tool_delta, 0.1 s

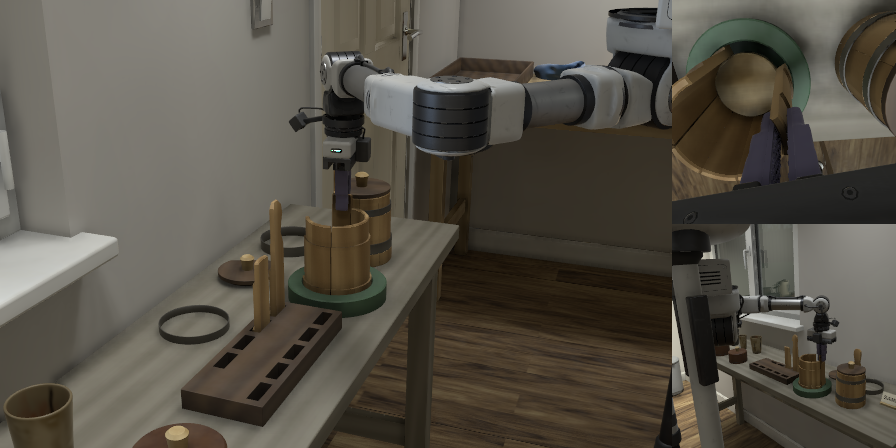R 12 457 1332, 0 100 1, 21 -1 98, 8. Base. Camera 613, 0 35 94, 100 0 0

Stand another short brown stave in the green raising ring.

R499499506500500500492 B500500500
